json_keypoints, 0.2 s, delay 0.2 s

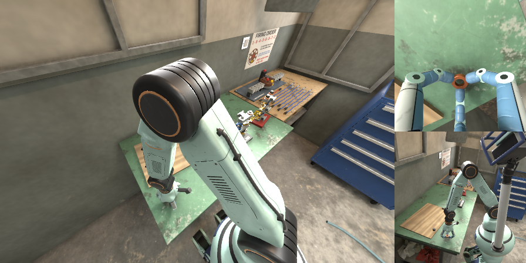R 277 137 12, -1 0 -100, -34 94 0, 25, tips 0 -21 132, 17 10 132, -18 10 132. Base. Head -37 47. Camera 38 161 709, 55 -42 -73, -61 -80 0
{"arm": {"points": [278.2, 137.5, 131.9, 284.6, 116.3, 11.9, 269.3, 158.3, 12.0], "thumb": [0.0, -20.8, 132.3], "index": [17.1, 9.7, 131.9], "middle": [-17.7, 10.2, 131.8]}, "base": [0.0, 0.0, 0.000], "head": [-0.652, 0.815]}

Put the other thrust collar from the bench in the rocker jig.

{"arm": {"points": [288.7, 121.5, 164.3, 292.1, 107.1, 44.3, 282.8, 135.4, 44.4], "thumb": [0.0, -19.0, 130.9], "index": [13.3, 8.0, 129.8], "middle": [-14.4, 8.1, 129.5]}}
